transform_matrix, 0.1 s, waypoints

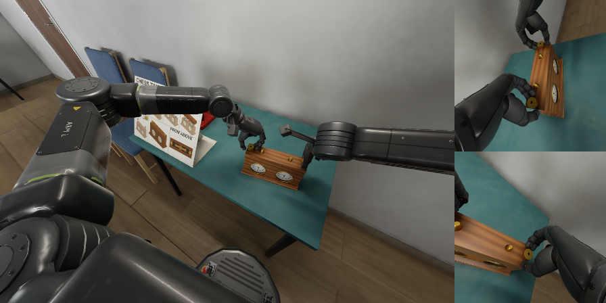R 488 -85 920, 0 -1 -100, 99 -15 0, 31, tips 15 24 125, 24 70 126, 6 70 125, -10 40 64, -22 40 57. L 486 112 919, 0 0 -100, -54 84 0, 31, tips 15 -23 124, 24 -70 125, 7 -70 125, -10 -41 63, -22 -39 56. Base. Camera 99 32 1347, 59 27 -76, 39 -92 -3
right matrix: 0.151 0.989 -0.005 0.488 0.989 -0.151 -0.014 -0.085 -0.015 -0.002 -1.000 0.920; gripper: 0.031; thumb: 0.015 0.024 0.125; index: 0.024 0.070 0.126; middle: 0.006 0.070 0.125; ring: -0.010 0.040 0.064; little: -0.022 0.040 0.057
left matrix: -0.840 -0.543 -0.002 0.486 -0.543 0.840 0.002 0.112 0.001 0.003 -1.000 0.919; gripper: 0.031; thumb: 0.015 -0.023 0.124; index: 0.024 -0.070 0.125; middle: 0.007 -0.070 0.125; ring: -0.010 -0.041 0.063; little: -0.022 -0.039 0.056
base: 0.000 0.000 0.000

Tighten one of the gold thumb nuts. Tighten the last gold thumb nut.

right matrix: -0.153 0.988 0.000 0.488 0.988 0.153 -0.002 -0.085 -0.002 0.000 -1.000 0.920; thumb: 0.014 0.024 0.124; middle: 0.007 0.069 0.125; ring: -0.010 0.040 0.065; little: -0.022 0.040 0.058
left matrix: -0.630 -0.776 0.000 0.486 -0.776 0.630 -0.003 0.111 0.002 -0.001 -1.000 0.920; thumb: 0.014 -0.023 0.125; ring: -0.010 -0.041 0.065; little: -0.021 -0.039 0.058
base: -0.001 -0.001 -0.001
